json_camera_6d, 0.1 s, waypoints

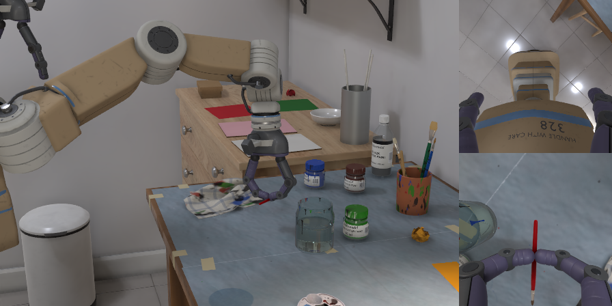R 81 97 1418, 5 99 16, -83 -5 56, 0, tips 0 -9 130, 0 7 131. L -431 -169 1408, 1 95 31, 86 15 -48, 126, tips 0 75 146, 0 -74 147. Camera 1359, -1 -95 -31
{"right": {"position": [0.081, 0.097, 1.418], "rotation": [-0.563, 0.161, -0.811, -0.825, -0.051, 0.562], "gripper": 0.000, "thumb": [0.000, -0.009, 0.130], "index": [0.000, 0.007, 0.131]}, "left": {"position": [-0.431, -0.169, 1.408], "rotation": [0.504, -0.272, 0.820, 0.864, 0.147, -0.482], "gripper": 0.126, "thumb": [0.000, 0.075, 0.146], "index": [0.000, -0.074, 0.147]}}

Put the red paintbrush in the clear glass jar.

{"right": {"position": [0.090, 0.043, 1.389], "rotation": [-0.327, -0.005, -0.945, -0.932, 0.167, 0.322], "gripper": 0.001, "thumb": [0.000, -0.006, 0.128], "index": [0.000, 0.001, 0.128]}, "left": {"position": [-0.430, -0.170, 1.407], "rotation": [0.504, -0.272, 0.820, 0.864, 0.147, -0.482], "gripper": 0.126, "thumb": [0.000, 0.075, 0.146], "index": [0.000, -0.074, 0.147]}}
